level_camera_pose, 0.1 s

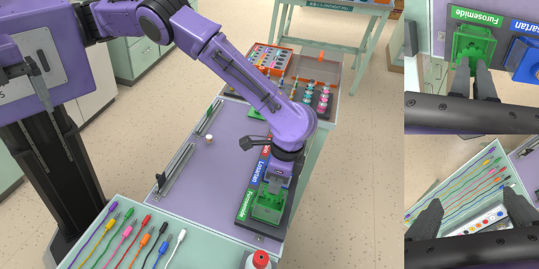R -315 294 368, 0 100 0, 76 0 65, 94. L 182 568 429, 0 100 0, 39 0 92, 12. Base. Camera 704, 0 68 74, 100 0 0
R421574342500600500576500565094 L546642357500600500539500592012 B500500500

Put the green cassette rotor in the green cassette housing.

L546643357499600500539500592000
